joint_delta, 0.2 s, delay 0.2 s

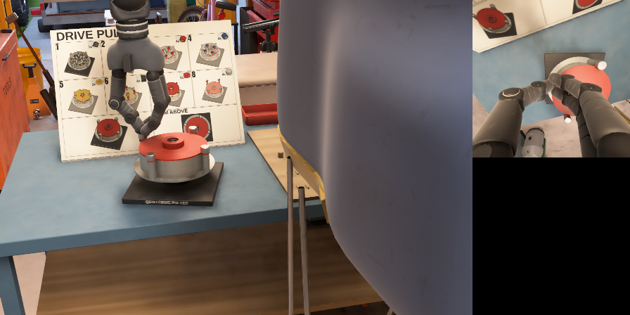R joints 109 -14 -126 90 -50 18 -48, 655 278 121, 0 -1 -100, -46 -89 0, 0, tips 0 -7 175, 15 4 176, -15 11 178. Torso joints 851. Camera -427 410 534, 87 -26 -42, -30 -95 -2

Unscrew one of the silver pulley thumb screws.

R560451420509621545053500t500511495i500495497m500489495
